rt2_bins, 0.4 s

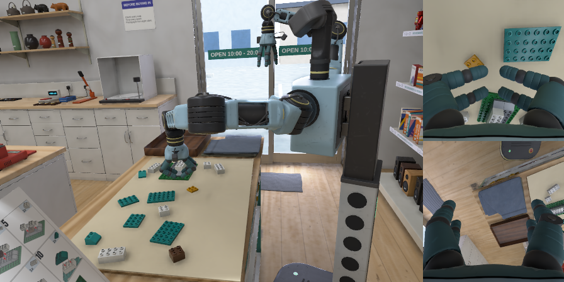R 359 -310 426, 0 0 -100, 0 100 0, 112, tips 19 -66 131, 19 66 131, -19 66 131, -19 -66 131. L 456 304 69, 0 -1 -100, 82 57 -1, 14, tips 19 15 108, 19 -15 108, -19 -15 108, -19 15 108. Base. Camera -171 1039 518, 52 -80 -31, -85 -53 -6

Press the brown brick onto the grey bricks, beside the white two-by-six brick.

0 128 128 128 128 128 128 0 128 128 128 128 128 128 128 128 128 128 128 128 77 200 126 129 128 158 218 128 128 128 128 128 128 128 128 128 128 128 128 128 128 128
